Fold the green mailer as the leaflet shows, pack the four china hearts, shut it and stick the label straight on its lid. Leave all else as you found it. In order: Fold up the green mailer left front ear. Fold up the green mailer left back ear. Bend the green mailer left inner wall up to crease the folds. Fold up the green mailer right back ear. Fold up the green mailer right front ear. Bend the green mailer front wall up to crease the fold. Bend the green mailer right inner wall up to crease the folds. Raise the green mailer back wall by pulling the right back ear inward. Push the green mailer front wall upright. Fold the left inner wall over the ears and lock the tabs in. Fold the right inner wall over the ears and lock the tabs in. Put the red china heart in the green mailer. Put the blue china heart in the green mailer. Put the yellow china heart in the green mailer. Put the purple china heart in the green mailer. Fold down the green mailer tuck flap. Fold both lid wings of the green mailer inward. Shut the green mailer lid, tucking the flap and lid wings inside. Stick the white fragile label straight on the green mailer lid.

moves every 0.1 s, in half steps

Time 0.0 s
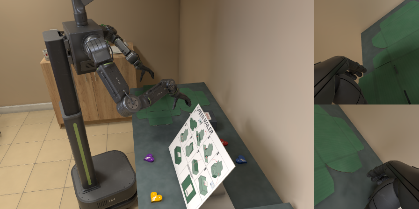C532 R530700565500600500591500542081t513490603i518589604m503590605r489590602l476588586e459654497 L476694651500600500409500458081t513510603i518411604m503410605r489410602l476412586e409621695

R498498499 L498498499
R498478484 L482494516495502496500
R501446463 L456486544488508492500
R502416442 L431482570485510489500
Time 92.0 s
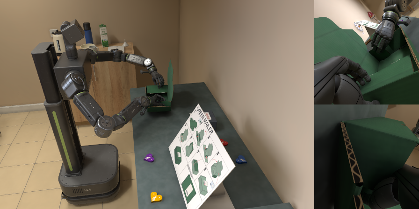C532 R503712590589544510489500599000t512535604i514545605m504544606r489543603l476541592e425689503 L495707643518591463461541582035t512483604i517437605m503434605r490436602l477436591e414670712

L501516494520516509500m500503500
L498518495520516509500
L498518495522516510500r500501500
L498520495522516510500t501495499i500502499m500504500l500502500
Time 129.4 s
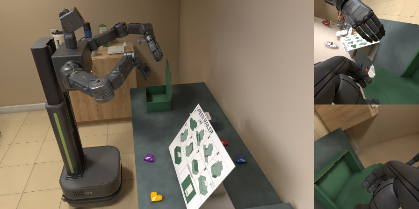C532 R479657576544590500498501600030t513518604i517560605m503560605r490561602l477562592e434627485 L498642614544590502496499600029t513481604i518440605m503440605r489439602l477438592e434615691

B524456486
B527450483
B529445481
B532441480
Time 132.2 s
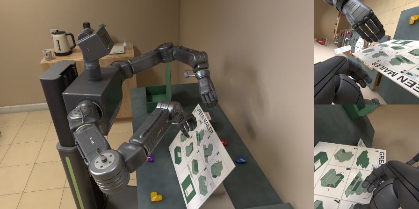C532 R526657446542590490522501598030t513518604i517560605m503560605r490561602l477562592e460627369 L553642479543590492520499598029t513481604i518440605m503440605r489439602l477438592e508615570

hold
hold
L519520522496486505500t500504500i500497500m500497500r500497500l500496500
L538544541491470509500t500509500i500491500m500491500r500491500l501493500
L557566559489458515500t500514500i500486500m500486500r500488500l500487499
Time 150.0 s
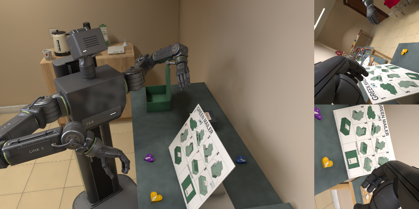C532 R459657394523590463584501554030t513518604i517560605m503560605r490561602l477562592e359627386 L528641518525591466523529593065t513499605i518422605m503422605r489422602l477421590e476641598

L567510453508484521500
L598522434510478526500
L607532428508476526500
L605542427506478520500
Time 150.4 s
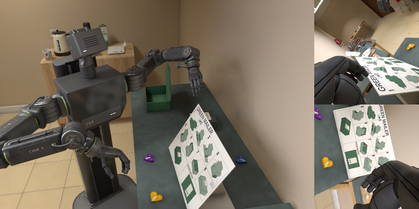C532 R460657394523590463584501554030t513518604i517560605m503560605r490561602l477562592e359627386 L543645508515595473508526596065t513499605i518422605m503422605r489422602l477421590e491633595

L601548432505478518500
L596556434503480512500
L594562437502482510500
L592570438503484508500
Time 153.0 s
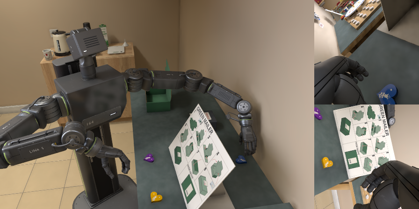C532 R459657395523590463584501554030t513518604i517560605m503560605r490561602l477562592e358626386 L597704471500600500494500600065t513499605i518422605m503422605r489422602l477421590e540642536

hold
hold
L497530501500496500500e500504489
L497562501500494500500
L499582502
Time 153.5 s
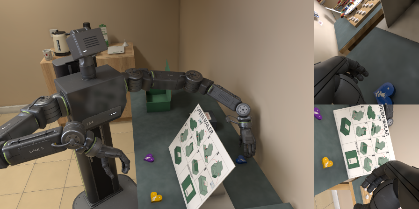C532 R459657395523590463584501554030t513518604i517560605m503560605r490561602l477562592e358626386 L597709471500600500492500600065t513499605i518422605m503422605r489422602l477421590e540643535

L499580502
L497562501
L496544500
L497524501
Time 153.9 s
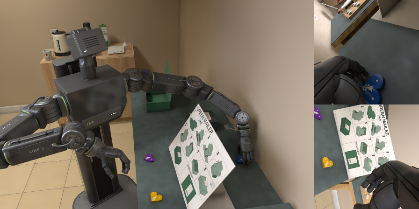C532 R459657394523590463584501554030t513518604i517560605m503560605r490561602l477562592e358626386 L598720471499600500492500600065t513499605i518422605m503422605r489422602l477421590e540649531

hold
hold
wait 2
Lt500496500i500505500m500505501r500506500l500505501
hold
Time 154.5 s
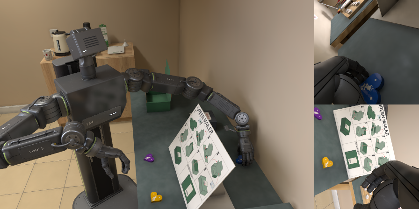C532 R459657394523590463584501554030t513518604i517560605m503560605r490561602l477562592e358626386 L598721471500600500492500600063t513499605i518423605m503422605r489423602l477423591e540650530

Lt500496500i500505500m500505500r500505500l500504501
Lt500496500i500505500m500505500r500505500l500506500
Lt500496500i500505500r500505500
Lt500496500i500505500m500505500r500505500l500505500
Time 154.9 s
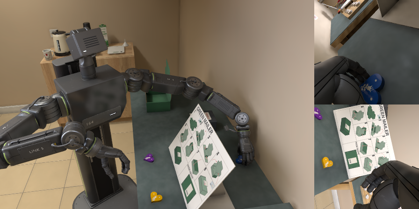C532 R459657394523590463584501554030t513518604i517560605m503560605r490561602l477562592e358626386 L598721471500600500492500600054t513494605i518430605m503425605r489431602l477431592e540650530

Lt500496500i500505500m500505500r500505500l500505500
Lt500496500i500505500m500505500r500505500l500505500
Lt500496500i500505500m500505500r500505500l500505500
Lt499500500i500505500m500505500r500505500l500505500
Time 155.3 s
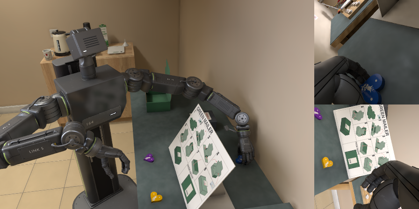C532 R459657394523590463584501554030t513518604i517560605m503560605r490561602l477562592e358626386 L598721471500600500492500600048t513491605i518432605m503430605r489436602l477437592e540650530

Lt500501500i500500499m500505500r500505500l500505500
Lm500505500r500505500l500505500
Lt500494500i500502500m501500500r500498500l500496500
Lt501486499i500506500m500502500
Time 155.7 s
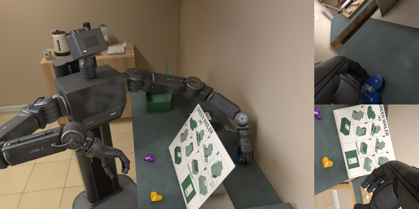C532 R459657394523590463584501554030t513518604i517560605m503560605r490561602l477562592e358626386 L598721471500600500492500600047t513492605i518433605m503432605r489441602l477441592e540650530

Lt501480497i500509499m500504499
L497500501i500510499m500506499
Lt501482497i499512499m500508499r500502500l500501500
Ll500502500
Lt501482497
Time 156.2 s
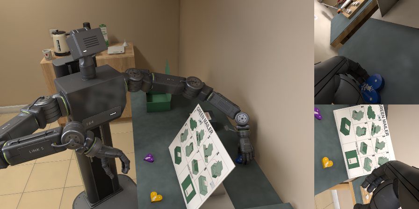C532 R459657394523590463584501554030t513518604i517560605m503560605r490561602l477562592e358626386 L598721471500600500492500600043t513489604i518434605m503432605r489439602l477437592e540650530

Li500512498
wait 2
R527518519509510504500t500495500i500505500m500505500r500505500l500506500 L497486501
R553540537518520508500t500489500i500511500m500511500r500511500l500511500 L497470501
R574564551526526512500t500485500i500516500m500516500r500513500l500514498 L499444502
R576576554528530511500t500488500r500512500l500510498 L499428502
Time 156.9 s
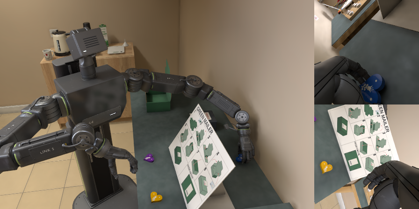C532 R466662399516594469589500546050t512508604i517571606m503571606r490571603l477573592e367627384 L598717471500600500492500600043t513489604i518434605m503432605r489440602l477438592e540648532

R571586552528530511500 L497438501
R566592549526530510500t500497500
R560598547526530510500e583546500 L496484500
R556602545525528507500e581548506
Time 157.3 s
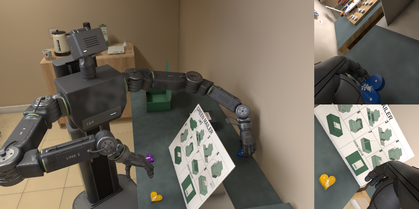C532 R477677407506598482595500531063t512501604i517577605m503577605r490578603l477579590e382633383 L598710471500600500492500600043t513489604i518434605m503432605r489440602l477438592e540644535

R553606544524528506500e568558509
R551608543521526503500e566566514
R550606540519526502500
R546602538519522502500
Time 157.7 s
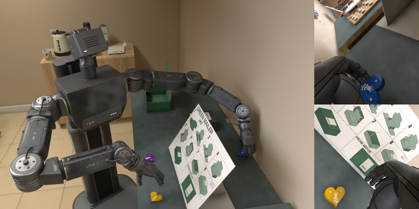C532 R486694414500600494599501516063t512501604i517577605m503577605r490578603l477579590e394643385 L598709471500600500492500600043t513489604i518434605m503432605r489440602l477438592e540644535

R532574527513516499500
R517542516
R504514506
hold
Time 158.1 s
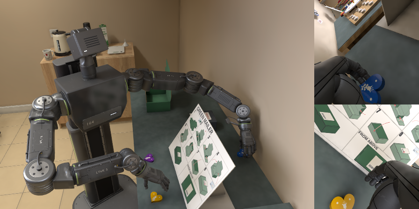C532 R490704418500600500600500509063t512501604i517577605m503577605r490578603l477579590e398650387 L598710471500600500492500600043t513489604i518434605m503432605r489440602l477438592e540644535

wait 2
L497498501
hold
R495500498
hold
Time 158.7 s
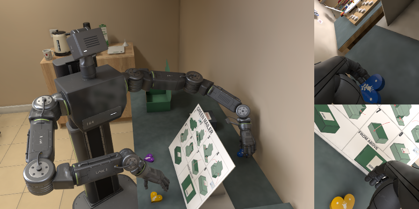C532 R490704418500600500600500509063t512501604i517577605m503577605r490578603l477579590e398650387 L598710471500600500492500600043t513489604i518434605m503432605r489440602l477438592e540644535

hold
hold
hold
R498532499500498500500
R501562498500494500500
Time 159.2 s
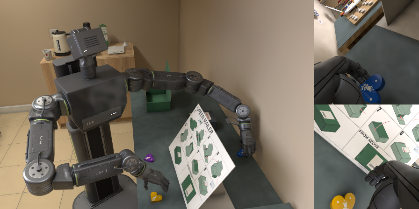C532 R490706418500600500600500510063t512501604i517577605m503577605r490578603l477579590e398650387 L598710471500600500492500600043t513489604i518434605m503432605r489440602l477438592e540644535

R501582498
R501578498
R500562500
R497544501
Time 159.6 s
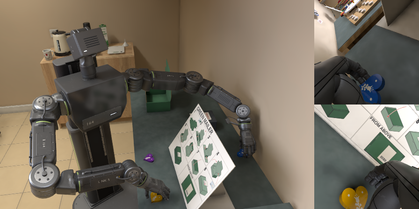C532 R491719417500600500599500512063t512501604i517577605m503577605r490578603l477579590e399657389 L598710471500600500492500600043t513489604i518434605m503432605r489440602l477438592e540644535

R497526501
hold
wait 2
Rt500503500i500498500m500497500r500498500l500497501
Rt500505500i500496500m500495500r500496500l500495501
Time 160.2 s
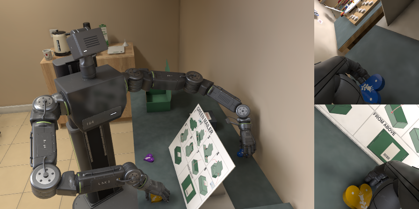C532 R491721417500600500599500512063t512502604i517577605m503577605r490578603l477578591e399659390 L598710471500600500492500600043t513489604i518434605m503432605r489440602l477438592e540644535

Rt500505500i500496500l500496501
Rt500505500i500496500m500495500r500496500l500494500
Rt500505500i500496500m500495500r500496500l500494500
Rt500505500i500496500m500495500r500496500l500495500
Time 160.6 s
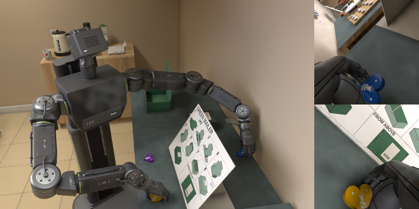C532 R491721417500600500599500512051t513508604i517572605m503572605r490572603l477570592e399659390 L598710471500600500492500600043t513489604i518434605m503432605r489440602l477438592e540644535

Rt500504500i500496500m500495500r500496500l500495500
Rt500504500i500495500m500495500r500495500l500494500 Lt502482497i499512498
Rt500499500m500495500r500495500l500495500
Rt500501500i501500500m501500500r500495500l500500501
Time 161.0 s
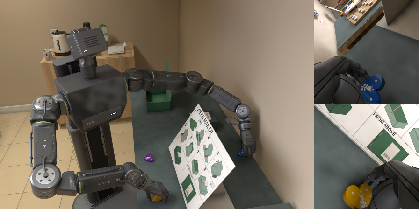C532 R491721417500600500599500512045t513510605i517568606m503568605r490567603l477564592e399659390 L598710471500600500492500600043t513489604i518434605m503432605r489440602l477438592e540644535

Rt501509499i500497499m500499499l500502500
Rt501517498i500494499m500498499
Rt501519497i500491499m500496499
Rm500495499
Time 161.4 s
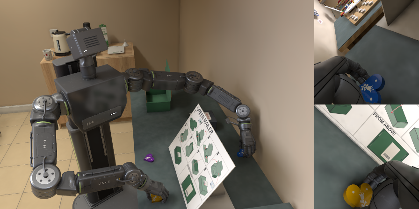C532 R491721417500600500599500512043t513513604i518568605m503569605r490564603l477565592e399659390 L598710471500600500492500600043t514489604i517434605m503432605r489440602l477438592e540644535

Rt501518497i500488499m500492499r500498500l500498500
Ri499488499
hold
hold
R496486500 L493460486
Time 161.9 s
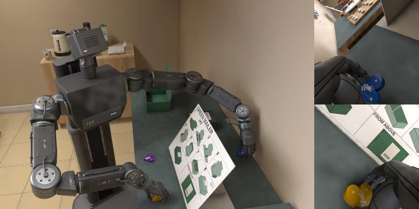C532 R491721417500600500599500512042t513513604i518568605m503568605r490562603l477563592e399659390 L598710471500600500492500600043t514489604i517434605m503432605r489440602l477438592e540644535

R496470500e503478493 L491424472
R497444501 L488392457
R494424504 L487384455t500481497m501507499
R480412524 L486382452e508456482
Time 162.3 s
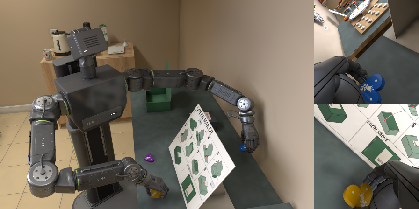C532 R490712418500600500599500512042t513513604i518568605m503568605r490562603l477563592e398655388 L596694464500600500492500600043t513489605i517434605m503432605r489440602l477438592e541639535

R463412547 L485384450
R446428572 L485386445
R437446581 L485386445
R450468563 L484388442
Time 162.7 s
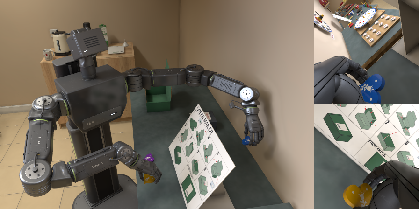C532 R482701429500600499599500512042t513513604i518567605m503568605r490562603l477563592e395651386 L595675456500600500492500600043t513489604i518434605m504432605r489440602l477438592e541632531

R470482537 L486388443
R487494514 L484388442
L487394446
L489422462
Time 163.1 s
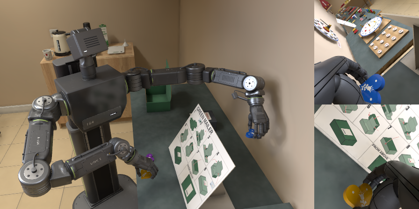C532 R480700431500600500599500512042t513513604i518568605m503568605r490562603l477563592e395651386 L593658446500600500492500600043t513489604i518434605m504432605r489440602l477438592e542626523

L491456481
hold
hold
hold
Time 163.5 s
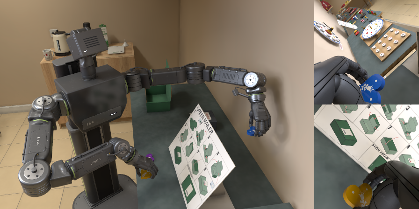C532 R480700431500600500599500512042t513513604i518568605m503568605r490562603l477563592e395651386 L592654445500600500492500600043t513489604i518434605m504432605r489440602l477438592e541624520

hold
L496498500
hold
L495498502
Le497494501
hold
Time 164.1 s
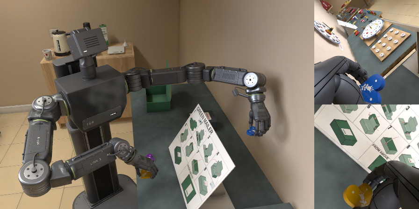C532 R480700431500600500599500512042t513513604i518568605m503568605r490562603l477563592e395651386 L592655445500600500492500600043t513489604i518434605m504432605r489440602l477438592e541624520

hold
hold
hold
hold
B496502504
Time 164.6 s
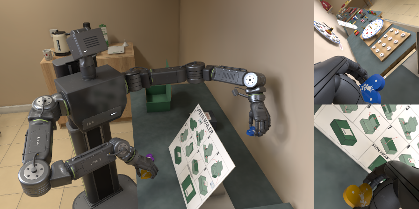C532 R480700431500600500599500512042t513513604i518568605m503568605r490562603l477563592e395651386 L592655445500600500492500600043t513489604i518434605m504432605r489440602l477438592e541623521

Rt500518496m502493499 B490506512
B482510522
B474513532
B466517542
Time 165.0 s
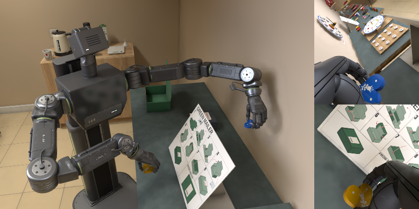C532 R483700442500600500598500517042t512513604i518567605m504568605r490562603l477563592e400651393 L594655462500600500486500599043t513489604i518434605m504432605r489440602l477438592e539623536

B459520550
B453523557
L496498500 B448525564
B443527570
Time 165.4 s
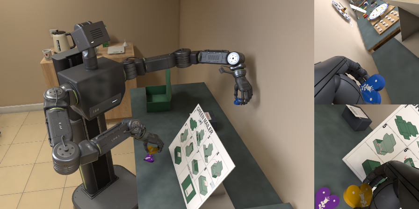C532 R488700474500600500595500533042t512513604i518567605m504568605r490562603l477563592e414651412 L594655511500600500471500596043t513489604i518434605m504432605r489440602l477438592e529623575

Rt502518497m500493499 B439529575
B435530578
B433531581
B432531583
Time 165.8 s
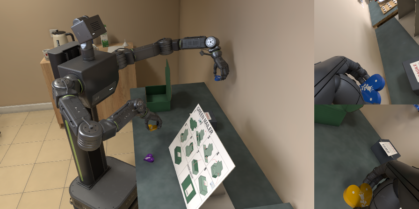C532 R486700520500600500585500553042t512513604i518567605m504568605r490562603l477563592e427651443 L582655579499600500451500587043t513489604i518434605m504432605r489440602l477438592e504623627

Lt502482497i500512498m499507498 B432531583
B433531582
B434531580
B437529577
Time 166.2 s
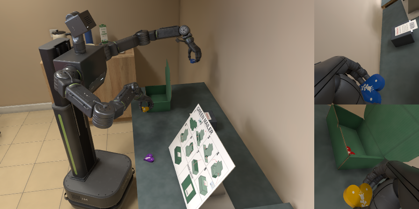C532 R473700566500600500570500571042t512513604i518568605m504568605r490562603l477563592e434651477 L552655646500600500432500573043t513489605i518434605m503432605r489440602l477438592e466623674

B441528572
B446526567
B451524560
B457521553
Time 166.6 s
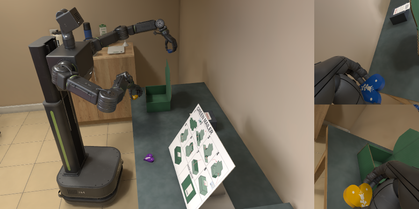C532 R456700598500600500557500582042t512513604i518568605m504568605r490562603l477563592e433651507 L521654690500600500420500560043t514489605i518434605m503432605r489440602l477438592e426623705

B463518545
B470515536
Rt503518497 B478511527
Lt500481497m501506499 B486507518
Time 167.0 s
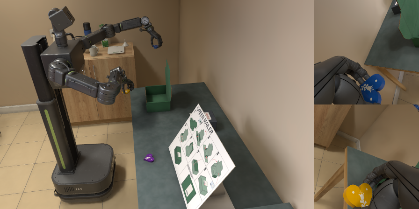C532 R440699619500600500546500589042t513513604i518568605m504568605r490562603l477563592e430651523 L492654719500600500413500549043t514489605i518434605m503432605r489440602l477438592e402623720

B494503508
hold
hold
hold
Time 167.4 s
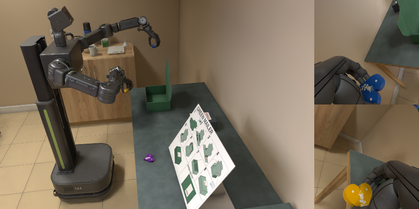C532 R439700621500600500545500589042t514513604i518568605m504568605r490562603l477563592e429651525 L490655722500600500412500548043t513489604i518434605m503432605r489440602l477438592e399623721

hold
Rt500518497
hold
hold
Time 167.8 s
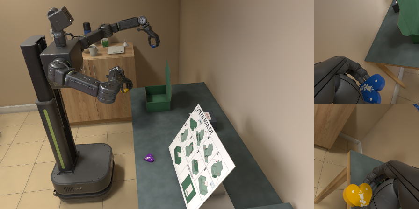C532 R439700621500600500545500589042t514513604i518568605m504568605r490562603l477563592e430651525 L489654722500600500412500548043t513489604i518434605m503432605r489440602l477438592e398623721

R532476501500494500500
R566454505500490500500
R596442511500484500500
R611448513502482501500
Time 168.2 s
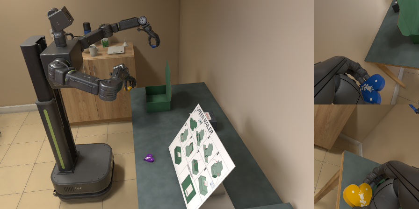C532 R447695622500600499541501591042t514513604i518568605m504568606r490562603l477563592e431646526 L489655722500600500412500548043t513489604i518434605m503432605r489440602l477438592e398623721

R620462512502482501500
R623478514503482499500
R624494512501480498500
R624508512501480498500
